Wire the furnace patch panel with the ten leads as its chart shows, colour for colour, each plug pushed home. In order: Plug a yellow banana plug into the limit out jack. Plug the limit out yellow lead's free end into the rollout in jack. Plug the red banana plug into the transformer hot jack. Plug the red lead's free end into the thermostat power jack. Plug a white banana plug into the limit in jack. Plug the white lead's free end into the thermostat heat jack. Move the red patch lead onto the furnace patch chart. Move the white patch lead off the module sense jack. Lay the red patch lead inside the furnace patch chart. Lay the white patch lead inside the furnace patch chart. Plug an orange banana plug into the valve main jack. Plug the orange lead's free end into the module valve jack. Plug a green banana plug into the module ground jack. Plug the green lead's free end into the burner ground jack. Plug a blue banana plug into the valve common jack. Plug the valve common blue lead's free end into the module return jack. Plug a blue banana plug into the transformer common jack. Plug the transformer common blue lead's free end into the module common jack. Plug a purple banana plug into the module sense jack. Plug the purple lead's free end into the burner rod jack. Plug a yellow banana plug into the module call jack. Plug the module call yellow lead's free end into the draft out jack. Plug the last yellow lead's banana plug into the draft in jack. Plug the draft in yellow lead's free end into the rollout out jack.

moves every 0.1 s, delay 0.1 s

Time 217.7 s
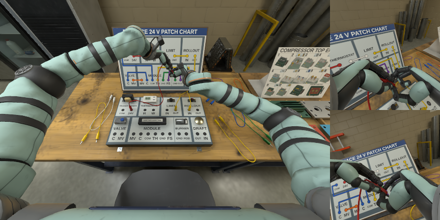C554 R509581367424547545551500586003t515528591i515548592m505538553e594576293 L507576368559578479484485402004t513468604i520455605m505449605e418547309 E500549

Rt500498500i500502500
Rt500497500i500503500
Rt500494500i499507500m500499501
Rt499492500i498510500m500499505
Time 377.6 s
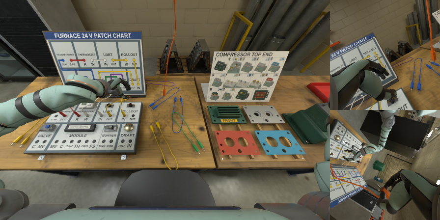C554 R517494348451547573417500445003t515527591i515548591m505537553e595523298 L458589342536592517504517402037t513485604i520436605m505436605e377561276 E500549

hold
hold
hold
hold
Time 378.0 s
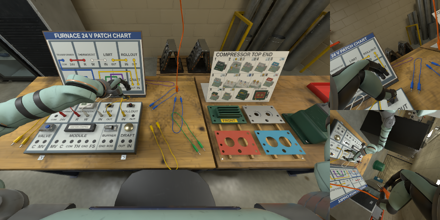C554 R517494348451547573417500445003t515527591i515548591m505537553e595523298 L458589342536592517504517402037t513485604i520436605m505436605e377561276 E500549

hold
hold
hold
hold
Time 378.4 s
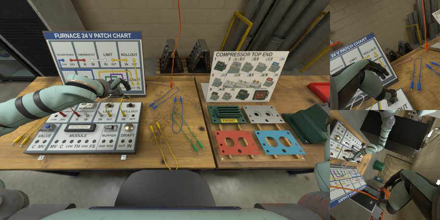C554 R517494348451547573417500445003t515527591i515548591m505537553e595523298 L458589342536592517504517402037t513485604i520436605m505436605e377561276 E500549

hold
hold
Rt502507497m500501499
hold
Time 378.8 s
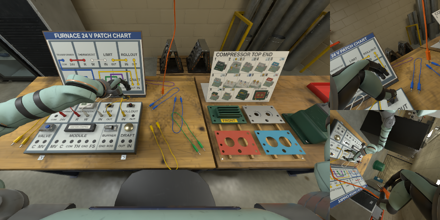C554 R517494348451547573417500445003t515527591i515548591m505537553e595523298 L458589342536592517504517402037t513485604i520436605m505436605e377561276 E500549

hold
hold
hold
hold
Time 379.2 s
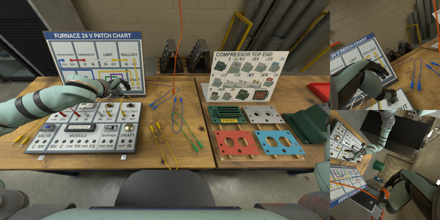C554 R517494348451547573417500445003t516527591i515547591m505538552e595523298 L458589342536592517504517402037t513485604i520436605m505436605e377561276 E500549

hold
hold
hold
hold
